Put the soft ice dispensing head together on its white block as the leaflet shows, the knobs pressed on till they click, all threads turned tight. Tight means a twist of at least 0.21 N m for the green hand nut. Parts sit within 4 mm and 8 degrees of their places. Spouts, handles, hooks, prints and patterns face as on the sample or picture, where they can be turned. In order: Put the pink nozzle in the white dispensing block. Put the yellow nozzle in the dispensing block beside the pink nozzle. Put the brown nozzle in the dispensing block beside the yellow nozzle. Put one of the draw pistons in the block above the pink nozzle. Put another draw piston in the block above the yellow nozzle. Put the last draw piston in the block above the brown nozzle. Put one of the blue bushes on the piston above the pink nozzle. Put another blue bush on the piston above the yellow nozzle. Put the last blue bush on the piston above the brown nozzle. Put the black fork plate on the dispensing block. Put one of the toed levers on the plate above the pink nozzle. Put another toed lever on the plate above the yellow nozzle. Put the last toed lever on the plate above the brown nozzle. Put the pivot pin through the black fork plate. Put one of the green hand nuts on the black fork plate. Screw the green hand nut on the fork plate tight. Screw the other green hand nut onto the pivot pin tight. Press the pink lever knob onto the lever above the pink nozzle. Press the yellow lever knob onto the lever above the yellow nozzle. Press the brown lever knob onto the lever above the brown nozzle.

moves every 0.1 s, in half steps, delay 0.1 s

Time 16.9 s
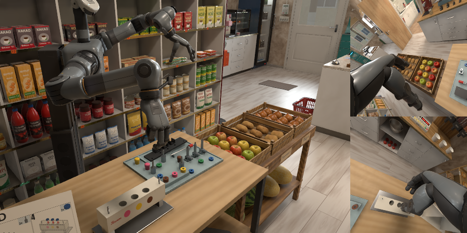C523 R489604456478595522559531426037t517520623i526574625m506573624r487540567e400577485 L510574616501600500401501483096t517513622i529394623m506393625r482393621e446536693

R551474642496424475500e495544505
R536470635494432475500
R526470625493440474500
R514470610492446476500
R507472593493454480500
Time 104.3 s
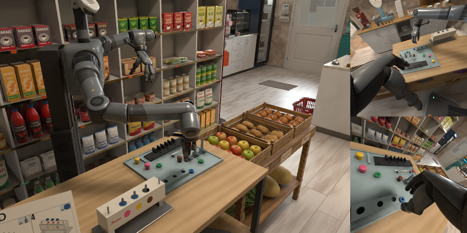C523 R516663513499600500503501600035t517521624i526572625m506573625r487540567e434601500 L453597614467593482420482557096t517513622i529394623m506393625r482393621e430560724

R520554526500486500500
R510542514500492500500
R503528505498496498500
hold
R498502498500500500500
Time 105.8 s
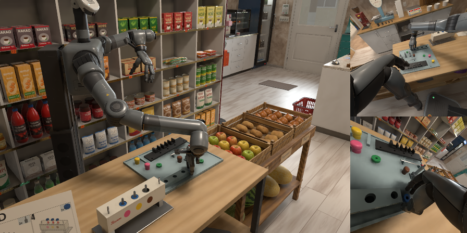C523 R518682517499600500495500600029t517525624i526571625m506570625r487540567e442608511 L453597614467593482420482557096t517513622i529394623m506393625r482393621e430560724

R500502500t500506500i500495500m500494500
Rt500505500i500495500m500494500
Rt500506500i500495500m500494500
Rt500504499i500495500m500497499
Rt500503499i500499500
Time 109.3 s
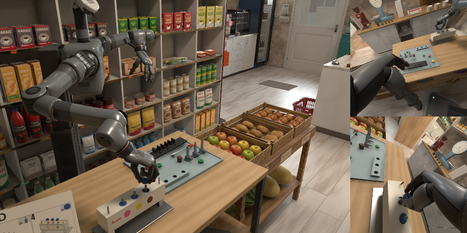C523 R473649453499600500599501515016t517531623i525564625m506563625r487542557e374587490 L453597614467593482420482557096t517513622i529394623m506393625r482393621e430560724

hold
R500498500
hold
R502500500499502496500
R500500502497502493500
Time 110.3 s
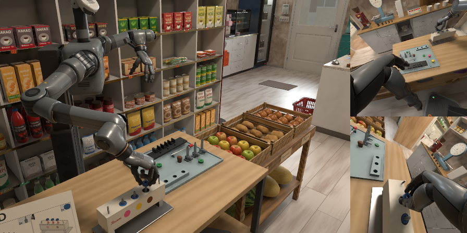C523 R473651453503600498599498515016t517531623i525564625m506563625r487542557e373589491 L453597614467593482420482557096t517513622i529394623m506393625r482393621e430560724

R498512498
R498512498
R498512498
R498510498
R500512498
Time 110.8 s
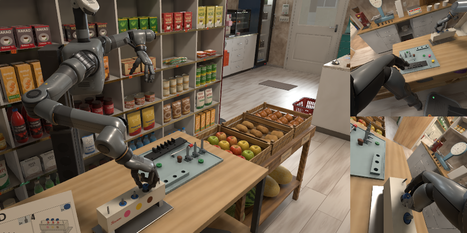C523 R473654453503600498599498515016t517531623i525564625m506563625r487542557e373590491 L453597614467593482420482557096t517513622i529394623m506393625r482393621e430560724

Rt501511497i499493498r500501499
hold
R498500500
hold
Rt500509498i500495499m500494498
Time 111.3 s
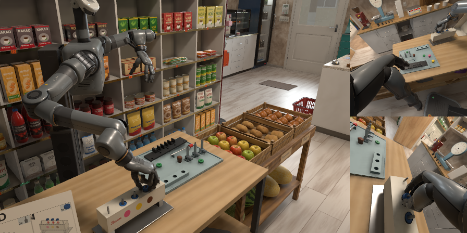C523 R473656453503600498599498515016t517531624i525564625m506563625r486543556e373591491 L453597614467593482420482557096t517513622i529394623m506393625r482393621e430560724

Rt500504499i500498499m500498499
Rt500499500i500501500m500501500
Rt500499500i500501500m500501500
R500500500t500498500i500502500m500501500
Rt500498500i500502500m500502500
Rt500495500i500505500m500506500r500499501
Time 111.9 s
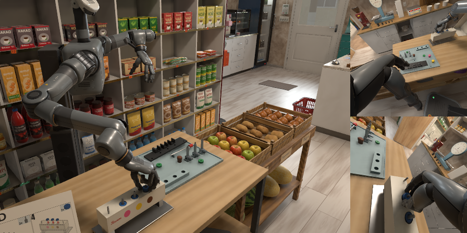C523 R473656453502600498599498515021t517528624i525567625m506565625r486543556e373591491 L453597614467593482420482557096t517513622i529394623m506393625r482393621e430560724

Rt500494500i501506500m500507500r500499505
Ri500503500m500504500r500497506
Rr500498507
R500496500r500499505
R501478504r500500504
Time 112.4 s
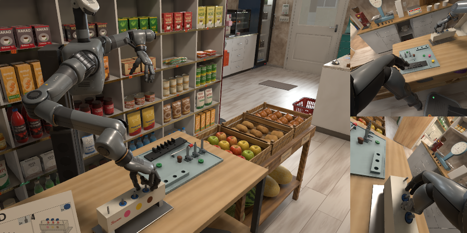C523 R473656453502600498599498515032t517523624i526571625m506571625r487540564e373591491 L453597614467593482420482557096t517513622i529394623m506393625r482393621e430560724

R502458513
R505450542500494500500e483498505
R509452575502488500500t500498500i500501500m500501500e480512511
R513462596502486498500t500493500i501507500m500507499e481528517
R517474605500486498500t500487500i501512500m500513499e485526516
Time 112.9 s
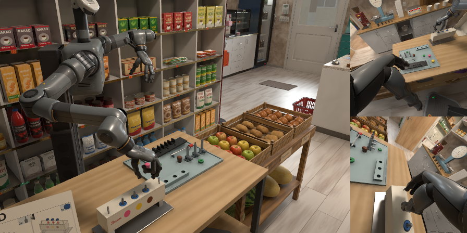C523 R475645464503600499598497520034t517522624i526572625m506572625r487540566e369592494 L453597614467593482420482557096t517513622i529394623m506393625r482393621e430560724

R519486609502486500500t500487500i501513500m500513500
R517492609502486500500
R517498609502486500500
R517500609502486498500
R516502611502484498500
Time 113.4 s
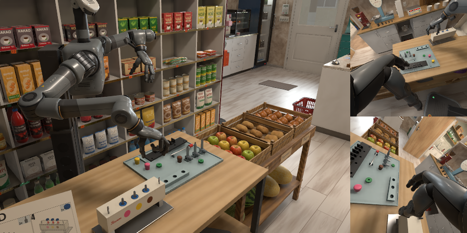C523 R480642496504600500594497534062t517508624i527586625m506586625r487540566e368594495 L453597614467593482420482557096t517513622i529394623m506393625r482393621e430560724

R516506611502484500500
R517508609500486500500e526498489
R517510607500486498500
R517514607502486498500
R517516607502486498500
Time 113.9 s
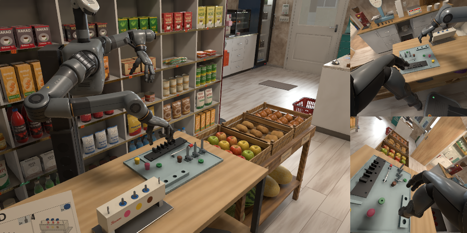C523 R485644523504600501589496545062t517507624i527586625m506586625r487540566e376595492 L453597614467593482420482557096t517513622i529394623m506393625r482393621e430560724

R517520609502486498500
R517522609502486498500
R517526607502486498500
R518530603500484498500
R516536601500486498500
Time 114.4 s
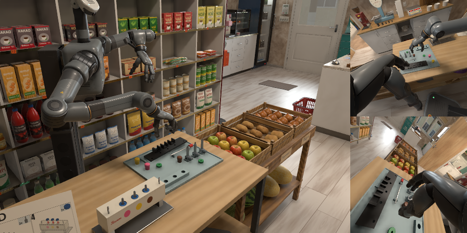C523 R489650552505600502582495557062t517507624i527586625m506586625r487540566e393602492 L453597614467593482420482557096t517513622i529394623m506393625r482393621e430560724

R515542596502486498500
R512548581502488498500
R509550561502490498500
R505546538502492500500
R503536519
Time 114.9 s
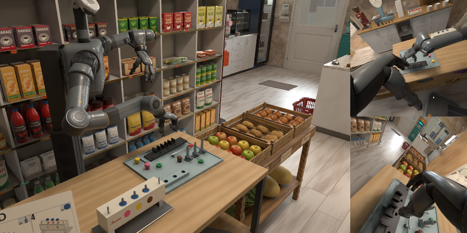C523 R493663574505600504575494566062t517507624i527586625m506586625r487540566e405614499 L453597614467593482420482557096t517513622i529394623m506393625r482393621e430560724

R501522506
hold
R500500498
hold
hold
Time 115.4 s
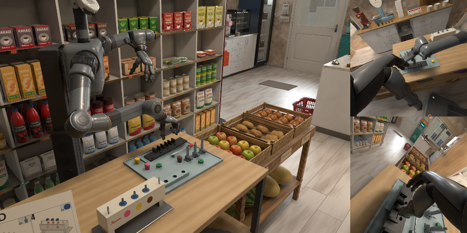C523 R493666575505600504574494566062t517507624i527586625m506586625r487540566e405616500 L453597614467593482420482557096t517513622i529394623m506393625r482393621e430560724

hold
Re490514510
Re479534527
Re472546540
Re471548546
Re473546550
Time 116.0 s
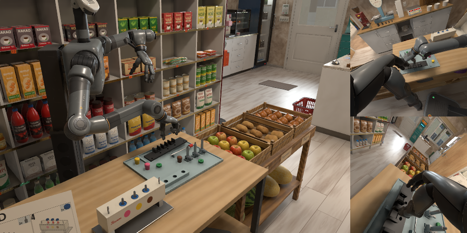C523 R493666575505600504575494566062t517507624i527586625m506586625r487540566e400624508 L453597614467593482420482557096t517513622i529394623m506393625r482393621e430560724

R500500500e474546554
Re478540551
hold
hold
hold
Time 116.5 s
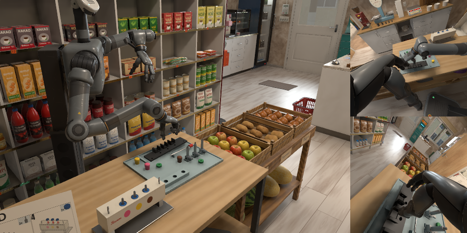C523 R493666575505600504575494566062t517507624i527586625m506586625r487540566e396632517 L453597614467593482420482557096t517513622i529394623m506393625r482393621e430560724

R500512500500498498500
R500524500
R498532502500498498500
R498534502
R500530500
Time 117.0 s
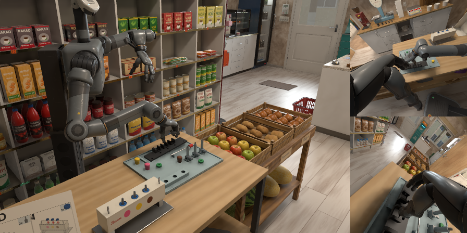C523 R493673575506600504573493568062t517507624i527586625m506586625r487540566e394632517 L453597614467593482420482557096t517513622i529394623m506393625r482393621e430560724

R500522500t500503500i500497500m500497500
R500512500t500505500i500495500m500495500
Rm500495500
R500500500t500504500i500495500m500495500
Rt500499500i500495500m500498500
